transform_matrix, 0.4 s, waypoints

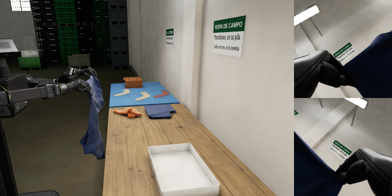R 571 -216 1202, 77 29 -57, 54 19 82, 0, tips 11 33 105, 19 41 105, 4 43 106, -11 38 103, -23 40 92. L 570 209 1201, 77 -27 -57, -54 19 -82, 0, tips 13 -30 105, 18 -42 105, 4 -42 106, -10 -39 102, -23 -40 91. Base. Camera 726 -1361 1470, 14 95 -28, 99 -15 -1
right matrix: -0.344 0.539 0.769 0.571 0.939 0.192 0.285 -0.216 0.006 0.820 -0.572 1.202; gripper: 0.000; thumb: 0.011 0.033 0.105; index: 0.019 0.041 0.105; middle: 0.004 0.043 0.106; ring: -0.011 0.038 0.103; little: -0.023 0.040 0.092
left matrix: -0.334 -0.541 0.772 0.570 -0.943 0.189 -0.275 0.209 0.003 -0.819 -0.574 1.201; gripper: 0.000; thumb: 0.013 -0.030 0.105; index: 0.018 -0.042 0.105; middle: 0.004 -0.042 0.106; ring: -0.010 -0.039 0.102; little: -0.023 -0.040 0.091
base: 0.000 0.000 0.000

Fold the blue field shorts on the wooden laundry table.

right matrix: -0.345 0.537 0.770 0.570 0.939 0.193 0.286 -0.216 0.004 0.821 -0.570 1.202; thumb: 0.017 0.067 0.086; index: 0.015 0.022 0.095; middle: 0.004 0.032 0.100; ring: -0.011 0.038 0.102
left matrix: -0.335 -0.540 0.772 0.569 -0.942 0.190 -0.276 0.209 0.003 -0.820 -0.572 1.200; thumb: 0.017 -0.065 0.086; index: 0.015 -0.021 0.095; middle: 0.004 -0.032 0.100; ring: -0.010 -0.038 0.102
